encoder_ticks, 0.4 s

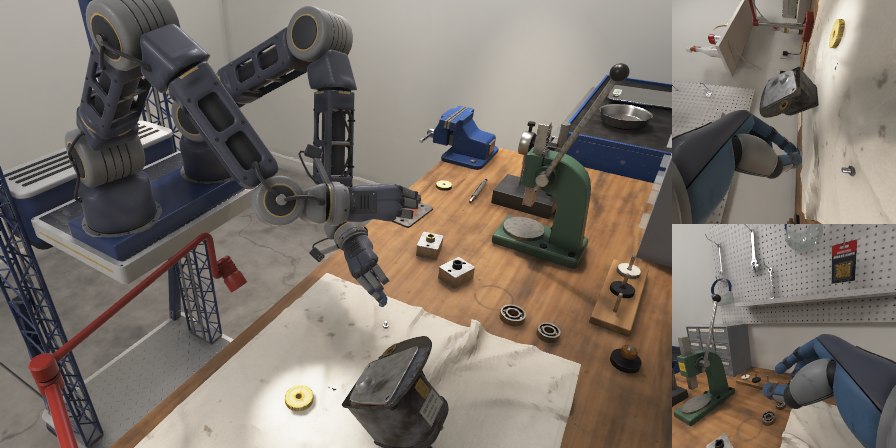R joints 13 36 11 105 -65 -53 87, 799 2 277, 16 87 -47, 94 1 35, 8, tips 12 24 105, 13 54 105, 5 37 62, -8 34 55. L joints 12 52 26 117 -20 -50 -51, 775 -24 78, 68 0 -73, -45 79 -42, 0, tips 13 -32 104, 14 -46 105, 5 -37 55, -8 -36 49. Torso joints 626. Camera 1123 -674 704, -48 70 -54, 83 56 -1
2191,2454,2176,3240,1314,1448,3043,8,12,24,105,13,54,105,5,37,62,-8,34,55,2183,2641,2347,3380,1825,1476,1473,0,13,-32,104,14,-46,105,5,-37,55,-8,-36,49,626

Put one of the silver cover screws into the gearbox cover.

2198,2466,2203,3280,1405,1455,3108,9,12,24,105,12,54,105,5,37,62,-8,34,55,2338,2689,2433,3344,1586,1454,1679,0,14,-38,102,15,-40,103,5,-37,55,-8,-36,49,626
